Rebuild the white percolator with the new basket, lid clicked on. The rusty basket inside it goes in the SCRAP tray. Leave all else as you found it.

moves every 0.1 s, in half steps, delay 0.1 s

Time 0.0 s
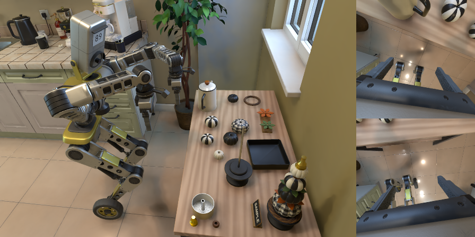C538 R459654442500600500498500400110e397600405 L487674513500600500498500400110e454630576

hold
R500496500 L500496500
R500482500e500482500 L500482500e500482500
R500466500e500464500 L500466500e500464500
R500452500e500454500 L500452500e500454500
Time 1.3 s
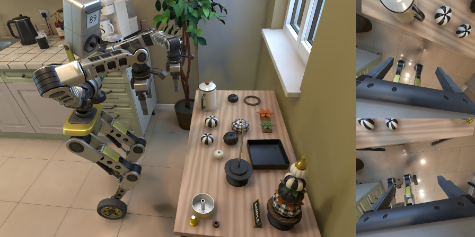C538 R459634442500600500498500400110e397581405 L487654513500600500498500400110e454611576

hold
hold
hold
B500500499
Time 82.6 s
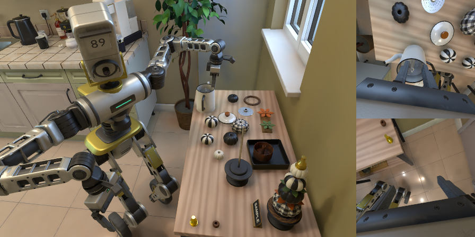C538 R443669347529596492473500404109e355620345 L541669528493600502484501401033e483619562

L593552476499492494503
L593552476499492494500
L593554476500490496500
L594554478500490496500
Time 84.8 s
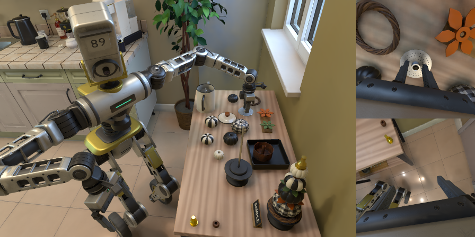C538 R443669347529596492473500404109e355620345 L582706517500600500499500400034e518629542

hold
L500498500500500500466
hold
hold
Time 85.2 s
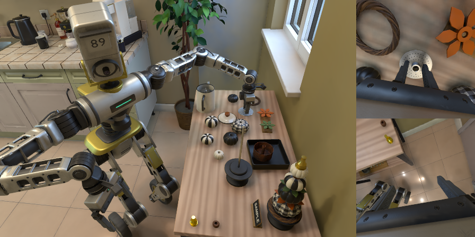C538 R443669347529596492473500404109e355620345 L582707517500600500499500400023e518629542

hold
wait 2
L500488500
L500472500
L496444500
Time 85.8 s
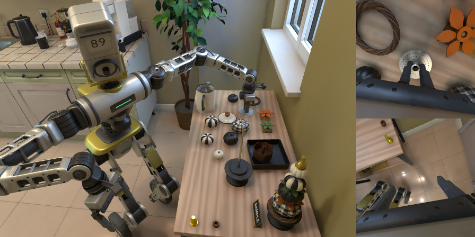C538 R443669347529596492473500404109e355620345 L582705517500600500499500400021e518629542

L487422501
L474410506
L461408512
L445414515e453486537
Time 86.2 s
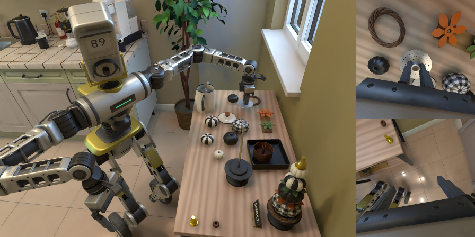C538 R443669347529596492473500404109e355620345 L579690517500600500499500400021e514626546

L431426517e441494543
L419440520e432490543
L412450524e425488542
L405462524e418488538
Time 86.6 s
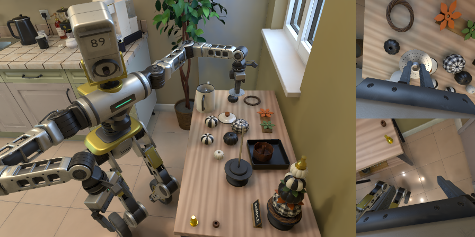C538 R443669347529596492473500404109e355620345 L565674521501600500499500400021e502623555

L401470524e412490534
L399480525
L399486525
L406496522
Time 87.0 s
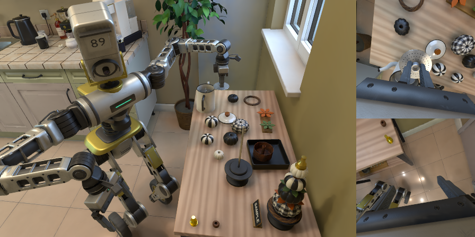C538 R443669347529596492473500404109e355619345 L545667527500600500499500400021e483621563

L418504518
L444514513
L470518507e470512501
L490512502e489508501
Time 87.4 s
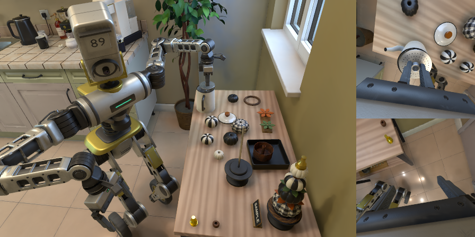C538 R443669347529596492473500404109e355620345 L527668531500600500499500400021e463622565

Le498504501
hold
hold
hold
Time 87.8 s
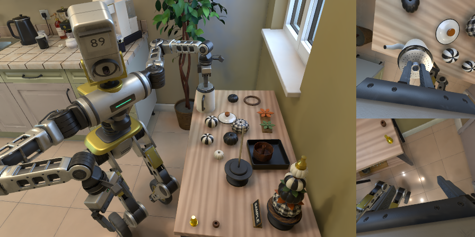C538 R443669347529596492473500404109e355619345 L526669531500600500499500400021e463623565

hold
L500500500
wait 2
L500502500
L500504500
L501508502
L501510502
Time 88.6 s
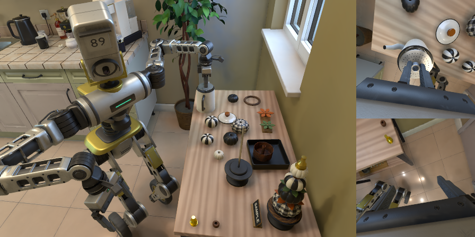C538 R443669347529596492473500404109e355619345 L526669531500600500499500400021e463623565

L500510500
L500510500
L500510500
L500510500
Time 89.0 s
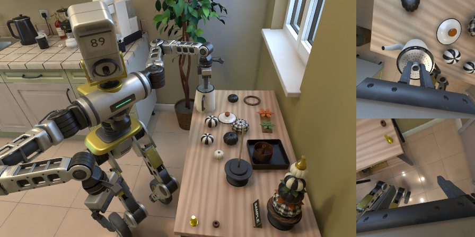C538 R443669347529596492473500404109e355619345 L526671532500600500499500400021e463623565

L500510500
L500510500
L500510500
L500510500
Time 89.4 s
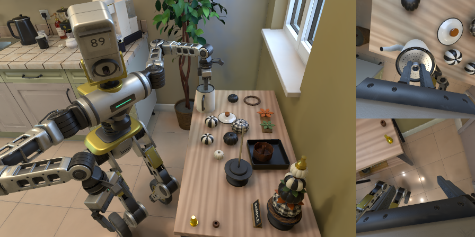C538 R443669347529596492473500404109e355619345 L526674532500600500499500400021e463623565

L500510500
L500510500
L500510500
L500510500
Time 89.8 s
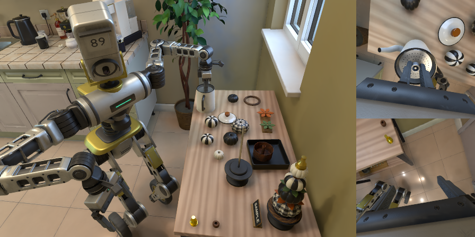C538 R443669347529596492473500404109e355619345 L526676532500600500499500400021e463623565

L500510500
L500510500
L500510500
L500508500
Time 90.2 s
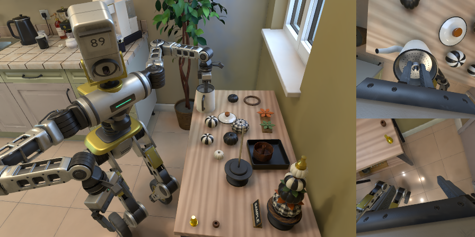C538 R443669347529596492473500404109e355619345 L526678532500600500499500400021e463623565

hold
hold
L500500500
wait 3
L500500500500500500517
hold
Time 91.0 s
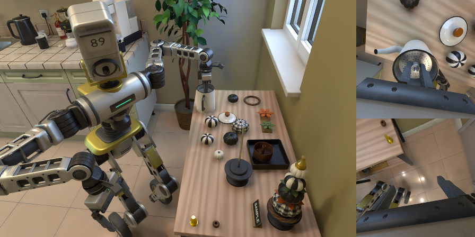C538 R443669347529596492473500404109e355619345 L526679532500600500499500400022e463623565

hold
hold
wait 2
L500488500
L500472500
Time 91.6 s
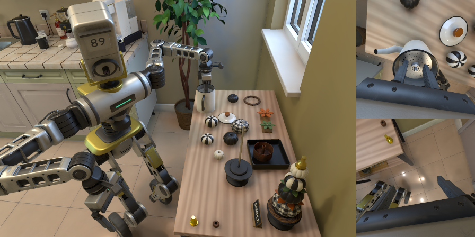C538 R443669347529596492473500404109e355619345 L526678532500600500499500400038e463623565

L500450500
L501436497500500500503
L511442486
L525462473e546496498
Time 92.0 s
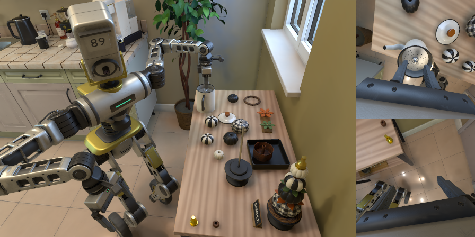C538 R443669347529596492473500404109e355619345 L527666530500600500499500400041e465620565

L546492452e573498495
L563514435500500500503e592500490
L568530428e600504482
L568542428499500498503
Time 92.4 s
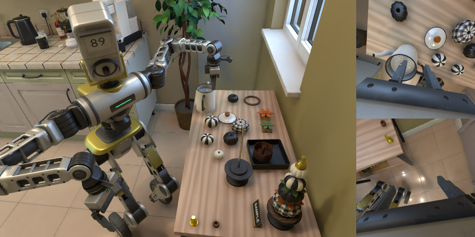C538 R443669347529595492473500404109e355619345 L539667518500600500499500400044e483620563

L563556433
L557564438
L546574452
L531578468500502500503
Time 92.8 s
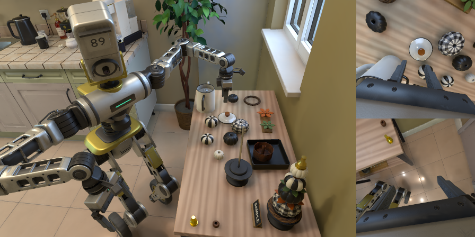C538 R443669347529596492473500404109e355619345 L551681504500600500499500400047e500622556

L517562483
L506540495
L500520500
hold
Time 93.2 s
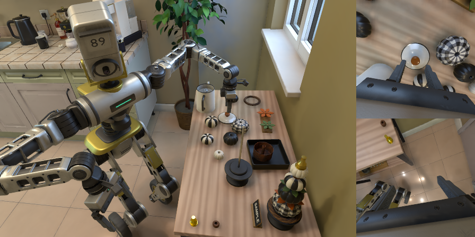C538 R443669347529596492473500404109e355619345 L553691502499600500498500400050e504623553

hold
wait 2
L500508500
L500520500500500500495
L498534501
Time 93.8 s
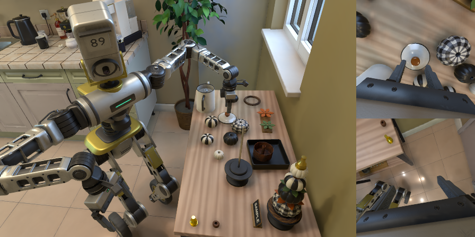C538 R443669347529596492473500404109e355619345 L553692502500600500498500400050e504623553

L498542501
L500538500
L500526500
hold
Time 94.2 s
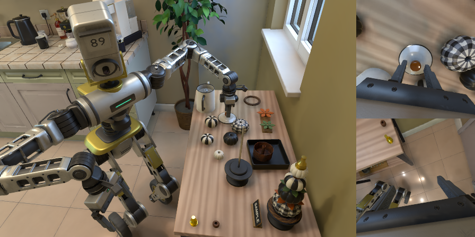C538 R443669347529596492473500404109e355619345 L553699502500600500498500400045e506623552

hold
hold
L500500500500500500460
L500500500500500500460
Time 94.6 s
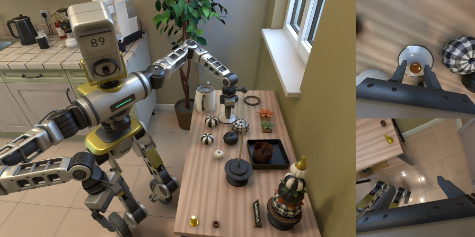C538 R443669347529596492473500404109e355619345 L553701502500600500498500400044e506623552

L500500500500500500470
hold
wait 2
L500488500
L500472500
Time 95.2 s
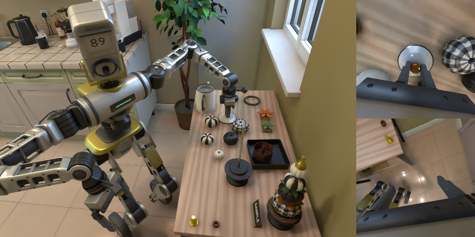C538 R443669347529596492473500404109e355619345 L553701502500600500498500400026e506623552

L498446501e486500509
L497422504e480504514
L493406508
L488402512
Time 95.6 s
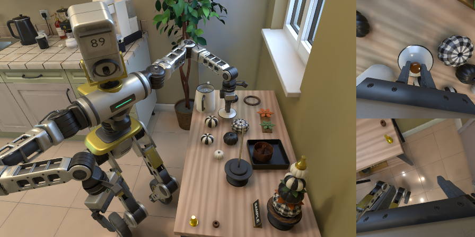C538 R443669347529596492473500404109e355619345 L553687503500600500498500400026e502623555

L481402520
L472406529500498500500
L459422544
L447440556
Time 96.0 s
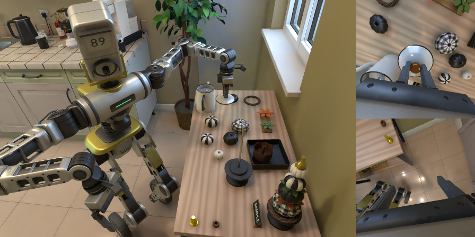C538 R443669347529596492473500404109e355619345 L548666508500600500499500400026e494621559

L437464567e410480529
L432488572e397484526
L435506568e400494518
L442514560e410506511
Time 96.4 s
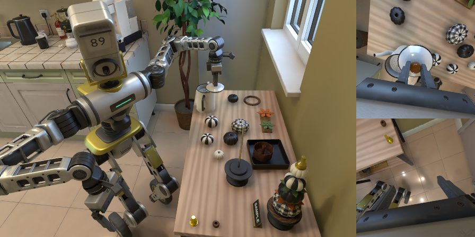C538 R443669347529596492473500404109e355619345 L534660523500600500499500400026e473619564

L459514545
L475508527
L488504512
hold
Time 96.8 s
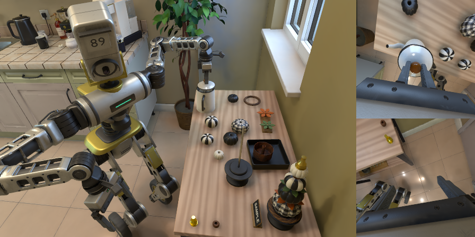C538 R443669347529596492473500404109e355619345 L526663531500600500499500400026e463620565

hold
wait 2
L500502500
L500506500
L500508500
